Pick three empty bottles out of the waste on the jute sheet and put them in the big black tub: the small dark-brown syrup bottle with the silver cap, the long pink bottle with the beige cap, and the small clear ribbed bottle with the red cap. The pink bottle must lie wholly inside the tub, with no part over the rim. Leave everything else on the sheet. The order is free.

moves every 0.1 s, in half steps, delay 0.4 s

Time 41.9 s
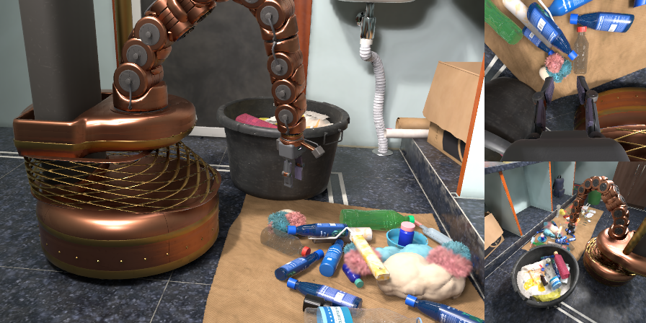C521 R543641579511598515435519427042e522521564

R502532487
R498512497
hold
hold
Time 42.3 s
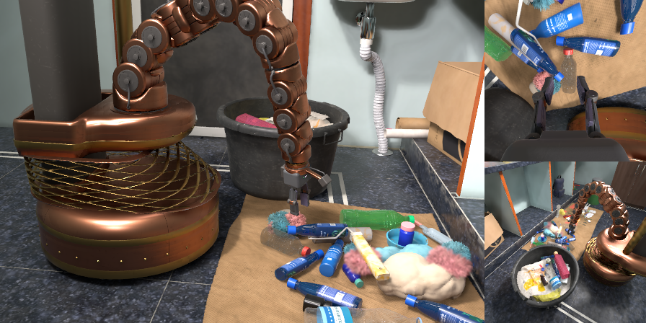C521 R545655563514598517436522426042e521536548

R500506500
R504526503
R508548510
R510568513
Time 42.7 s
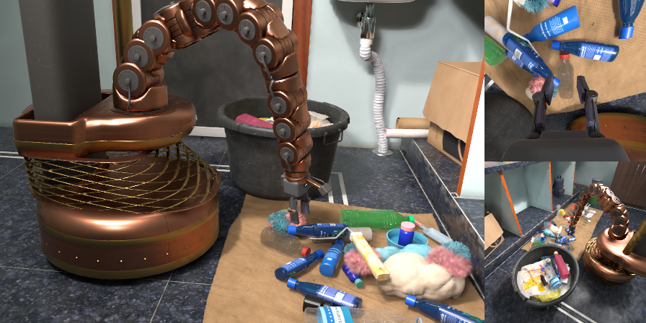C521 R546659562514598516436521426042e522540547

R511580515
R510580510e511580540
R508568510e513566543
R507560508e514560545
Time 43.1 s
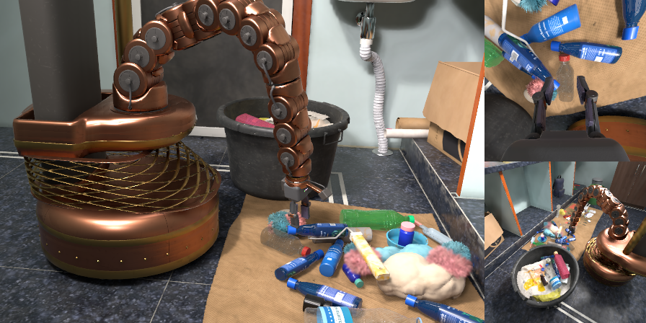C521 R546663562514598516436521426041e523545548

R508554510e508554551
R507548508498500501500e513550548
R507540505e509540541
R505526504499500498500
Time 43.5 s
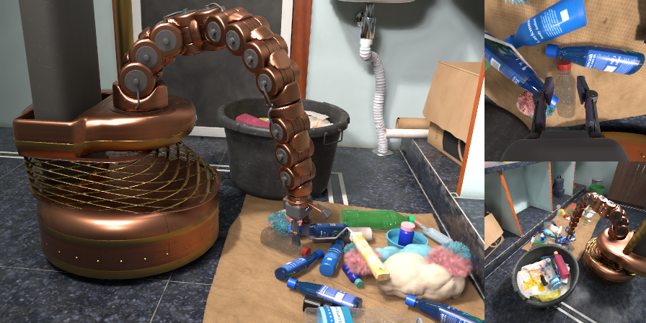C521 R548679565513598516436521426042e525560555

hold
hold
hold
R500500500500500500485
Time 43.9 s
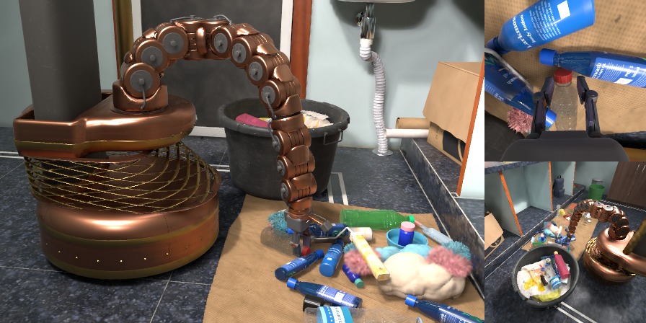C521 R550691567513598516436520426042e527571565

hold
hold
hold
hold
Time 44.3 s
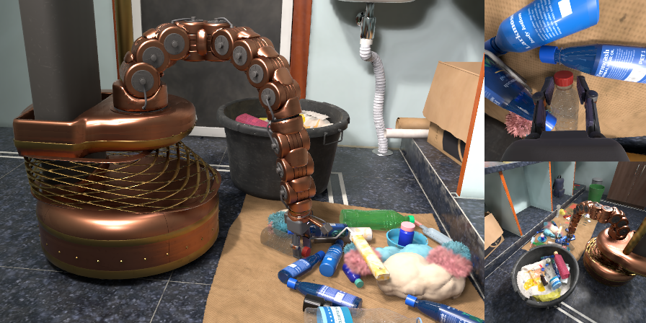C521 R550692567514598516437521426042e527572566

hold
hold
hold
hold
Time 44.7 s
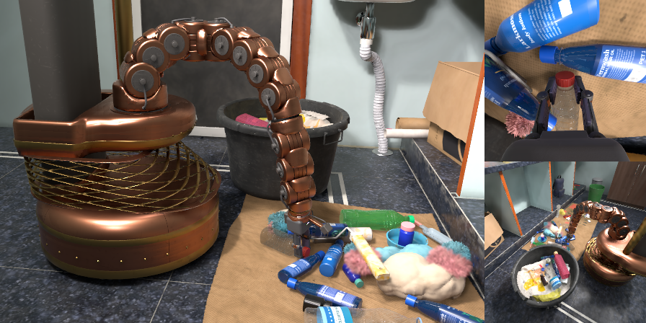C521 R550692567514598516437521426030e527572566

R494500497500494500500
R483498494500484500500e497494474
R477494492500476500500e497488463
R475488491501474502500
R481474495501480502500
R491454496500490500500
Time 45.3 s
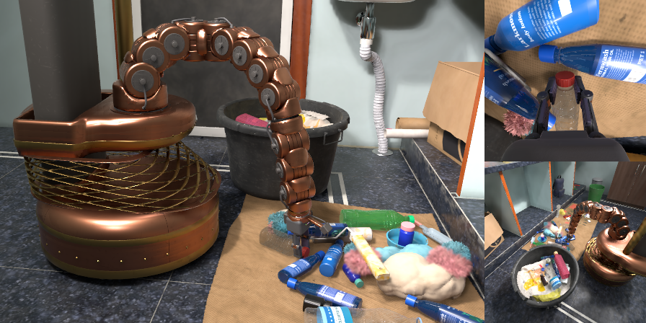C521 R550692567514598516438521425030e527572566

R496434497
R498418497e487422457
R500416496e488418466
R501426497
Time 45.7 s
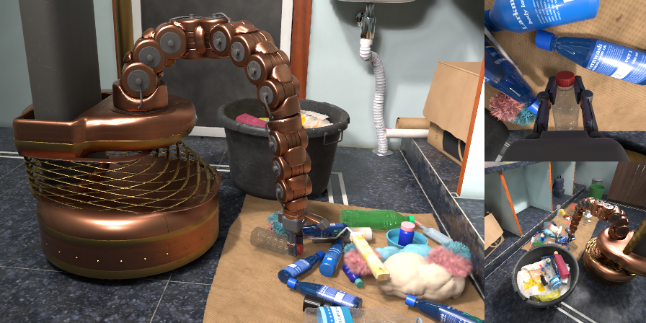C521 R545688565511598518451521415030e526569559

R495452498
R499478498
hold
hold
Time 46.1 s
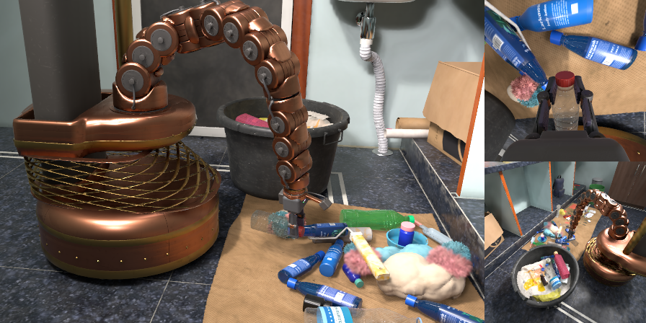C521 R545672565511598517452520415030e524553550

hold
R502476515498502501500
R504448532499502503500
R503422546500504504500
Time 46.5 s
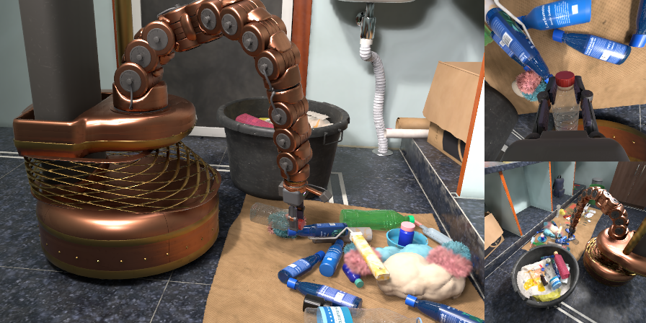C521 R544667565510598518452521415030e523547549

R503410555500506504500
R505402559498506505500
R505400562499506507500
R504400564501506506500
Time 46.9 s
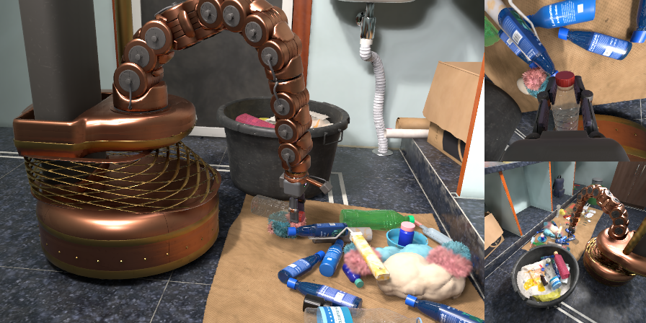C521 R545660569510598517450519415030e525542552

R507402567501506506500
R508408571501506506500
R510412579498506505500
R508422589499504507500
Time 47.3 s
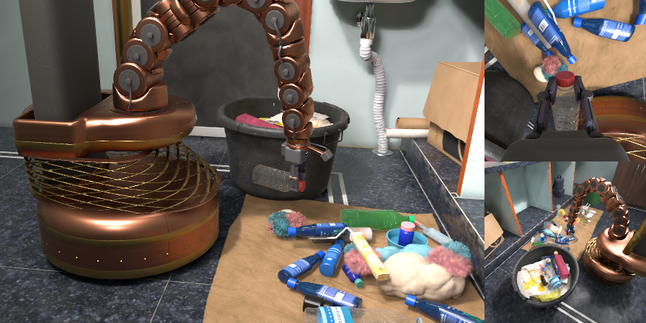C521 R545640581507599514446516418030e525522566

R510430595501504506500
R509444603501506506500
R510452609500506504500
R510464616500506504500
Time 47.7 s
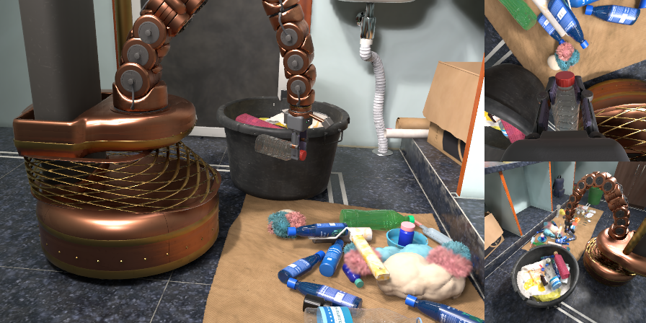C521 R546621596504599513442513420030e522505584

R511476618500506504500
R512486619501506506500
R510494620501506506500
R510502620500506504500
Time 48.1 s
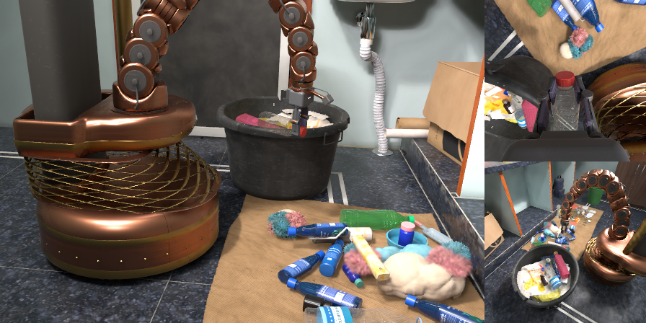C521 R548610617501599511438509422030e519495605

R510508620500506504500
R509516619503506505500
R509522619503504505500
R509536611500506504500
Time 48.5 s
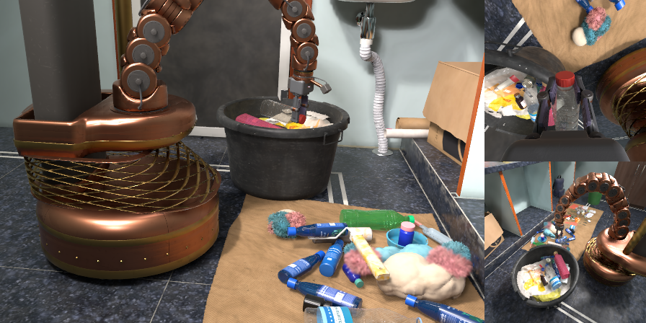C521 R551608641497600509434505425030e517496626

R509550607500506504500
R507560590502506503500
R505570571502504503500
R505570550
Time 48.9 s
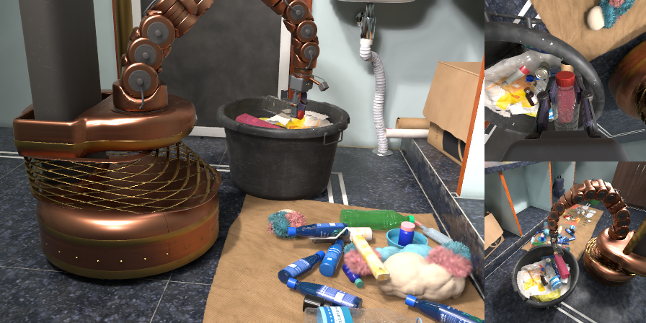C521 R553611664494599508431502428030e518503644

R502570529503502501500
R502558515
R501546506
R503524501
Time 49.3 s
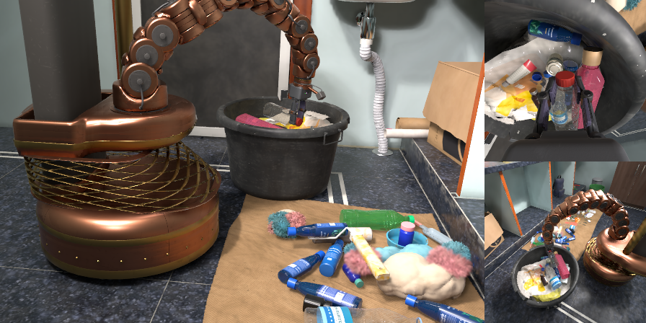C521 R554624681491599507428499430030e522517654

R499510498
hold
hold
R500500500
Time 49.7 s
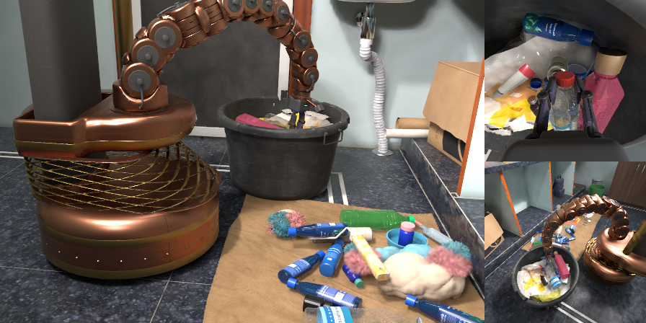C521 R554635684491599508428499431030e526528656

R500500500500500500510
R500500500500500500508
hold
hold
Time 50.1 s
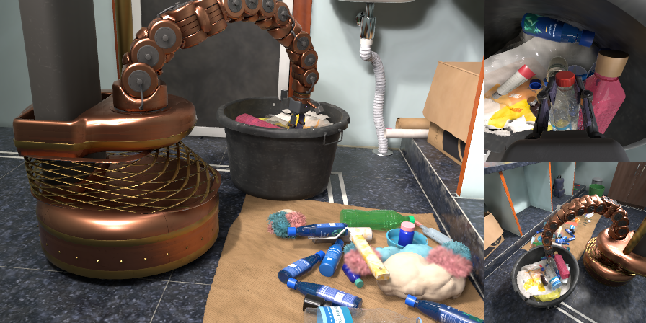C521 R554636684491599509428500431030e526529656

R501490497
R503474496
R504448495
R502424492499500498500
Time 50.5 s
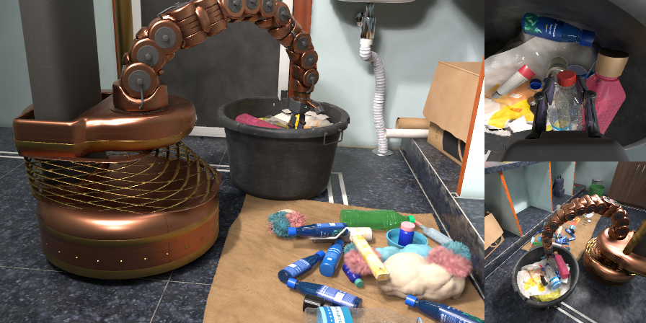C521 R554636684491599509428500431038e526529656

R497408483498500497500
R485404474494500494500
R480406468491500491500
R474414466488500491500
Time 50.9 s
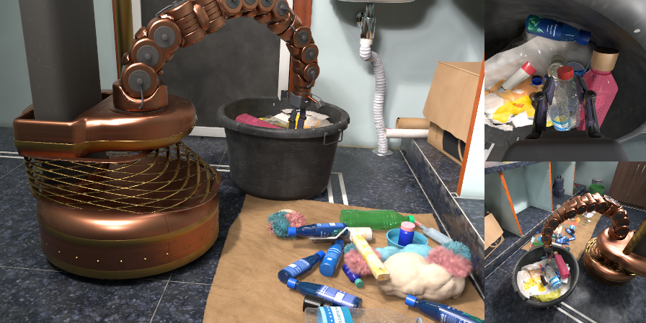C521 R555629683491599509428500431038e525525655

R480426472489500492500
R484446479493500495500
R489470488495500498500
R494486494
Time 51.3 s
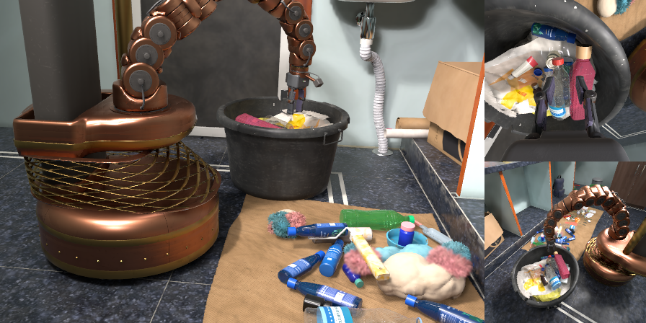C521 R552612678496600505428501431038e516507655

hold
hold
hold
hold
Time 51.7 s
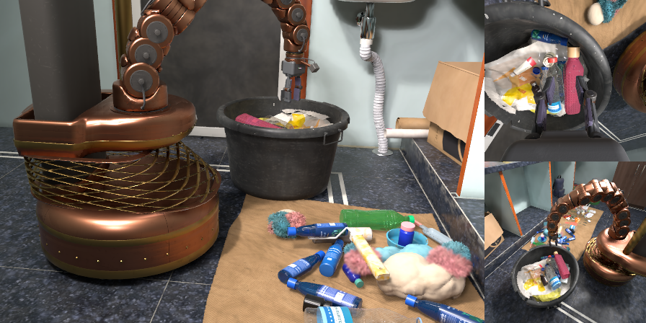C521 R548600673500600500428500431038e507497655

hold
hold
hold
hold
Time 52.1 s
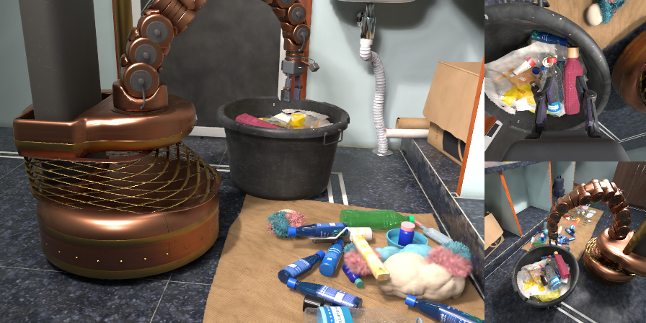C521 R548600673500600500428500431038e507497655

hold
hold
hold
hold
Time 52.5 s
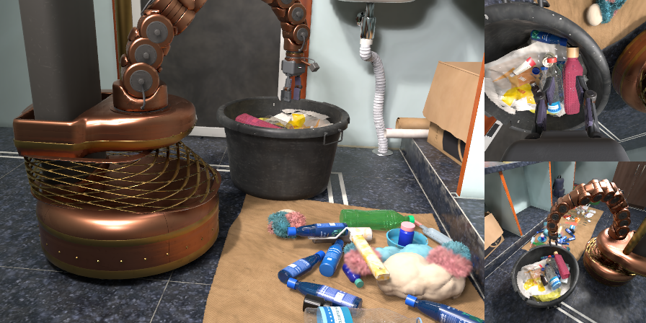C521 R548600673500600500428500431038e507497655

done
